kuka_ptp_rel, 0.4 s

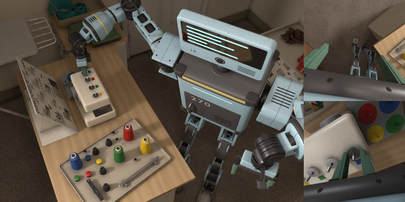R joints 83 126 -84 103 -78 74 -156, 144 -683 214, 0 1 -100, -75 -66 -1, 25. L joints -6 136 42 115 -49 79 -128, 388 254 406, 1 -1 -100, 7 -100 1, 110. Torso joints 469. Base. Camera 961 176 1430, -54 -30 -79, -50 87 1

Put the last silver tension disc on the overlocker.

R: GRIP(36.2)
